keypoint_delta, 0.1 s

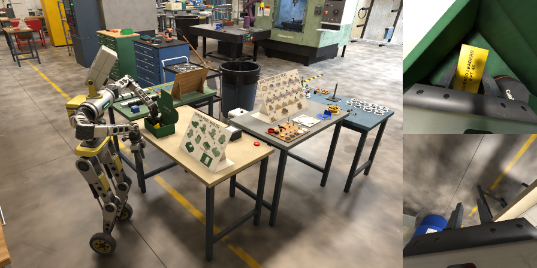R -359 943 1410, 17 99 -2, 14 0 99, 32. L -377 1098 2147, 10 97 24, 92 1 -39, 57. Base. Camera 1120, 0 48 88, 100 0 0

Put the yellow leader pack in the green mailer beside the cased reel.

L500500500510500495488500505 B500500500
